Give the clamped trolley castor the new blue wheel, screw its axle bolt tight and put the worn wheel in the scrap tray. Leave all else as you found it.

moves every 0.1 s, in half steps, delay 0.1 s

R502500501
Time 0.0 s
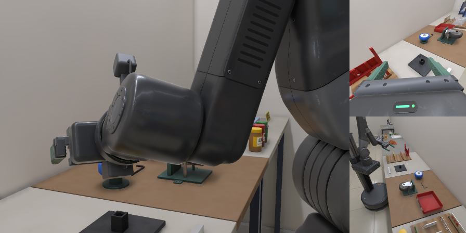C509 R474533385457538582589505544110e530426345

B501498500
B505491500
B510481500
B515472500
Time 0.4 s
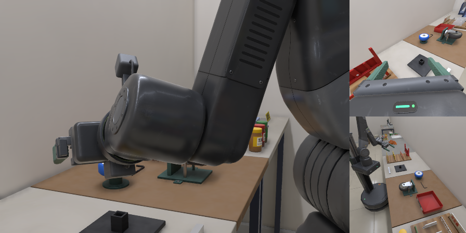C509 R475533387457538582590505544110e531426346

B519464500
B523457500
B526451500
B529446499
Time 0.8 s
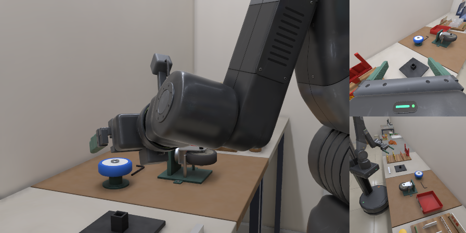C509 R488533405457538582590505544110e544426365

B531443499
B532440500
B532440500
B532441500
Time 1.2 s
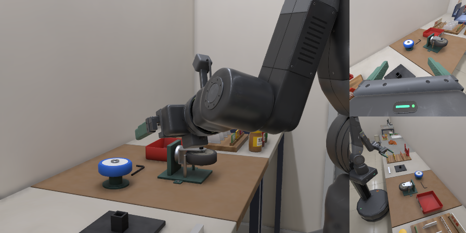C509 R505533429457538582590505544110e561426388

B531443500
B529446500
B526452499
B522458499
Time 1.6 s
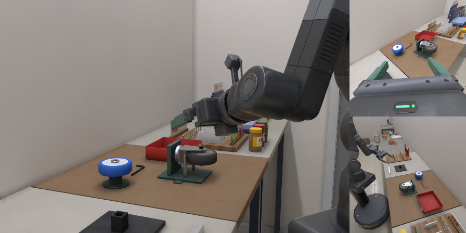C509 R518533449457538582590505544110e572426405

B518465500
B514473500
B510483500
B505492500
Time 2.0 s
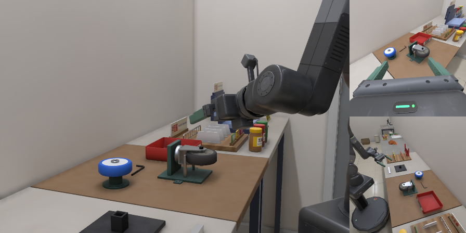C509 R528533462457538582590505544110e583426420

hold
hold
hold
hold
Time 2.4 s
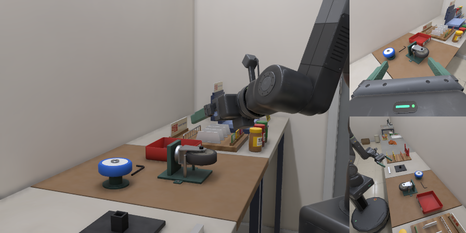C509 R528533462457538582590505544110e584426422

R494500515500504500500
R483500530501510498500
R470500554500520496500
R458502575497530494460
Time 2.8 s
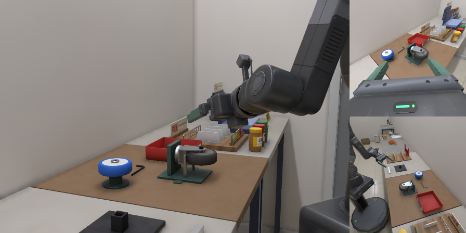C509 R524533468465538585593503537110e580428423

R449504591493540492460
R448508597491548488460
R448514597483554486500
R448520593473554487460
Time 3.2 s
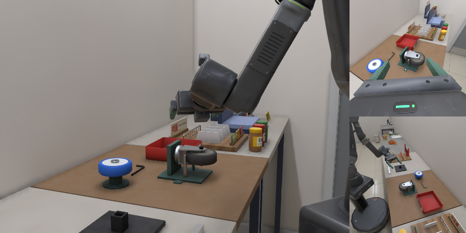C509 R513535488498547588600497504080e565433429

R447528587465552489460
R446536584458548493464
R445544582450542500500
R445550579446536507500
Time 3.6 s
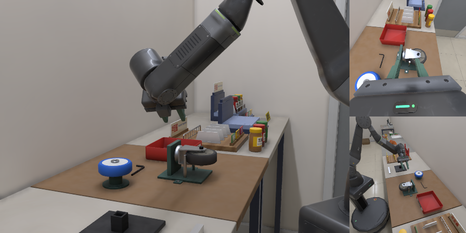C509 R501543507530570565595486471034e549444441

R443556574447528514500
R440562570447520521500
R439566569450514527500
R437568568455508532500
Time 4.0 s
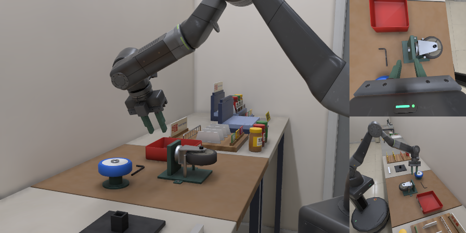C509 R488556522527593527591485461034e538459460

R439570564461502533500
R446566559470500534500
R460556544480498528500
R475542529489498519500
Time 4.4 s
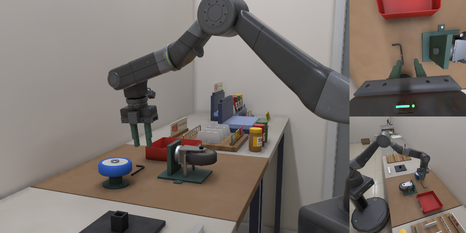C509 R476571535506600503593496463034e534474475

R486528513494500510500
R495516504497500505500
R499508502
R502506501501500503500
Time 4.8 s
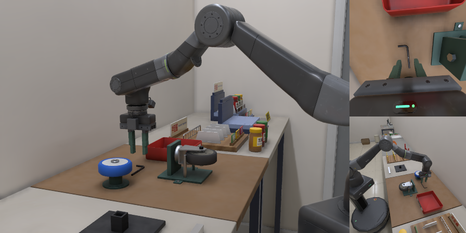C509 R474576537501600500593499463034e533478478

R503504499499500502500
hold
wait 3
R504496497
hold
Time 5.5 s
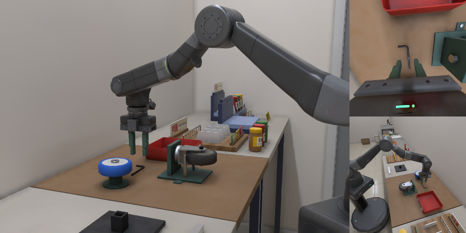C509 R474576537500600500593499463034e533478478

R504496497
hold
hold
R500508491
R496520482
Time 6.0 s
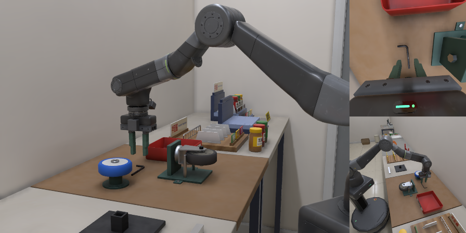C509 R474576537500600500593499463034e533478478

R494540474
R494556474
R498550483
R501532494501500503500
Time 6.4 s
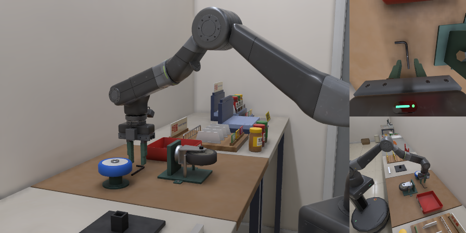C509 R472584532501600500593499463034e531480476

R504516497
R503508499
hold
hold
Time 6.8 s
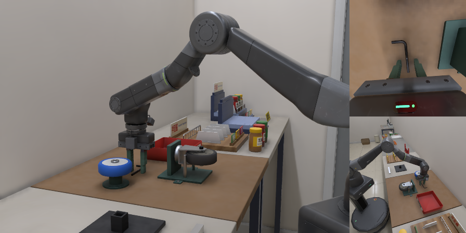C509 R472590532500600500593500463034e530482477

R503498499500500500466
hold
hold
hold
